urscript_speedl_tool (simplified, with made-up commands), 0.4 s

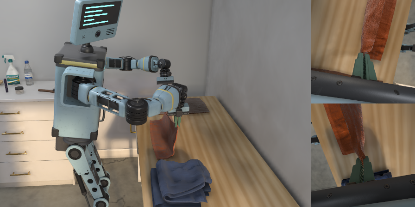R 128 744 1500, 2 99 14, 99 -3 11, 4. L 80 746 1958, 7 92 -38, -99 3 -10, 3. Base. Camera 1772, 1 38 92, 100 -1 0

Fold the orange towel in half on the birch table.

right: speedl(in_tool([-0.015, 0.084, 0.094, -0.05, 0.00, 0.00]), a=5)
right: rq_move(255)
left: speedl(in_tool([-0.035, -0.086, 0.087, 0.05, 0.00, 0.03]), a=5)
left: rq_move(249)
set_base([0.000, 0.000, 0.000])
